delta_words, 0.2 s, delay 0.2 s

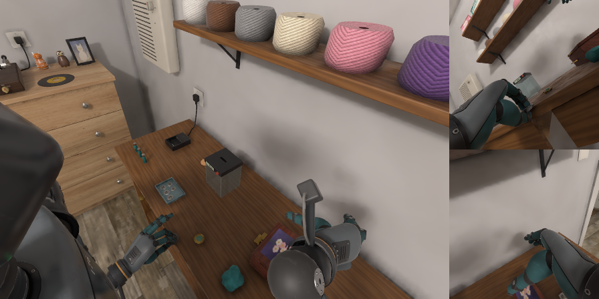R 204 393 250, 5 63 78, 100 1 -8, 96, tips 15 -12 123, 21 106 124, 4 106 125, -13 107 122, -28 104 102. L -164 679 343, 55 57 62, -38 82 -42, 8, tips 14 -33 126, 21 -56 126, 5 -56 125, -15 -128 112, -33 -114 95. Camera 687, 1 64 77, 100 -2 0

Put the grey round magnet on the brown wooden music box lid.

R right 0 L left 1 down 1 near 2 tipaway 0 close 8t503481496i500504499m500504498r500500500l500498498
